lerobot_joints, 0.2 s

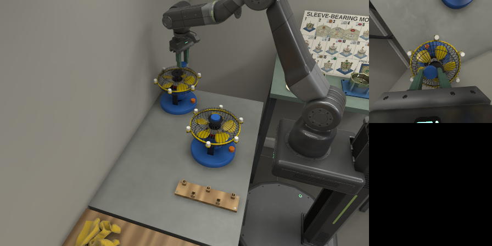R joints 14 46 61 0 73 10, 634 -206 238, 0 0 -100, 41 91 0, 35. Torso joints 482. Base. Camera 287 779 862, 24 -68 -69, -95 -31 -2
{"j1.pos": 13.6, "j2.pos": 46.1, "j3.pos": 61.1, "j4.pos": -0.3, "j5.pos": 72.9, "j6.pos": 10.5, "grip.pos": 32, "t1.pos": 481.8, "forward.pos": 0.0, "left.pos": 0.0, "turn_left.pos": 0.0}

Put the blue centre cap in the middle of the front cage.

{"j1.pos": 12.6, "j2.pos": 48.7, "j3.pos": 57.4, "j4.pos": -0.1, "j5.pos": 73.6, "j6.pos": 11.4, "grip.pos": 0, "t1.pos": 481.8, "forward.pos": -0.1, "left.pos": 0.0, "turn_left.pos": 0.0}
